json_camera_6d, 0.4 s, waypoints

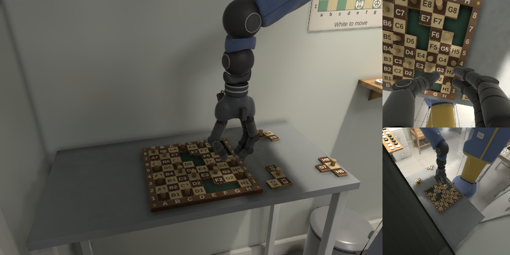R 116 70 834, 1 89 46, 93 -18 32, 28, tips 0 -26 177, 15 25 178, -15 25 178. Camera 514, -2 -89 -45
{"arm": {"position": [0.116, 0.070, 0.834], "rotation": [-0.368, -0.421, 0.829, 0.930, -0.176, 0.323], "gripper": 0.028, "thumb": [0.000, -0.026, 0.177], "index": [0.015, 0.025, 0.178], "middle": [-0.015, 0.025, 0.178]}}

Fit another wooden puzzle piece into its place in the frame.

{"arm": {"position": [0.221, 0.079, 0.818], "rotation": [0.137, -0.448, 0.883, 0.990, 0.050, -0.129], "gripper": 0.028, "thumb": [0.000, -0.026, 0.177], "index": [0.015, 0.025, 0.178], "middle": [-0.015, 0.025, 0.178]}}
